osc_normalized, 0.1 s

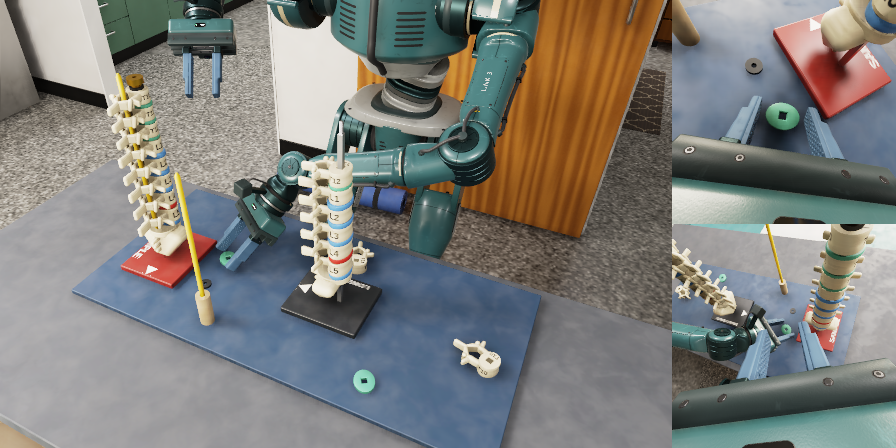R 419 -203 307, 63 35 -69, 50 -87 1, 35. L 504 -129 26, 57 -44 -69, -61 -79 0, 52. Base. Camera 1103 405 701, -70 -36 -61, -45 89 0

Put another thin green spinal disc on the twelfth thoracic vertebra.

[0.000, 0.000, 0.000, 0.000, 0.000, 0.000, 0.37, 0.000, 0.000, 0.000, 0.000, 0.000, 0.000, 0.47, 0.000, 0.000, 0.000]
